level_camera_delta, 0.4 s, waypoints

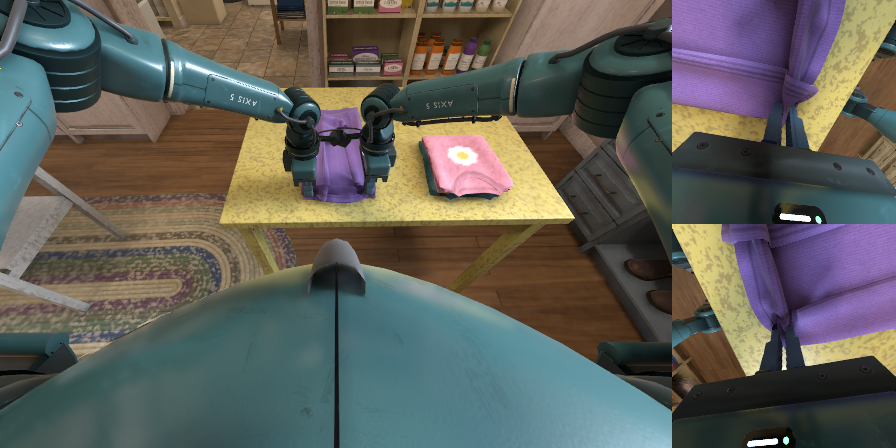R 80 460 419, -1 100 -1, -6 1 100, 7. L -66 462 411, 0 100 0, 4 0 -100, 7. Base. Head 0 56. Camera 1280, 0 83 56, 100 0 0

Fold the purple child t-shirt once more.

R501478490499501499498 L499477491499500500499 B500500499 E500499
